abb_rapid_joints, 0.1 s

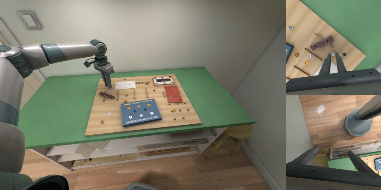R joints 17 109 11 120 -59 104 -147, 347 -492 319, 0 0 -100, 0 100 0, 128. L joints 96 49 -103 85 94 -82 10, 669 378 47, 0 0 -100, 41 91 0, 20. Torso joints 615. Base. Head 12 44. Camera 134 17 544, 70 15 -70, 22 -98 0
T_ROB_R: MoveAbsJ [17.1,108.9,11.2,119.8,-59.0,104.4,-147.2], vmax, fine, tool0;
T_ROB_R: g_MoveTo 128.0;
T_ROB_L: MoveAbsJ [95.7,49.1,-102.9,84.7,94.5,-81.6,10.4], vmax, fine, tool0;
T_ROB_L: g_MoveTo 20.0;
Set_torso [615.3];
Set_base [0.0,0.0,0.0];
Set_head [12.4,44.3];

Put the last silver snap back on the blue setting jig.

T_ROB_L: MoveAbsJ [95.4,49.0,-103.0,84.7,94.3,-81.3,10.2], vmax, fine, tool0;
Set_base [-0.1,0.1,0.0];
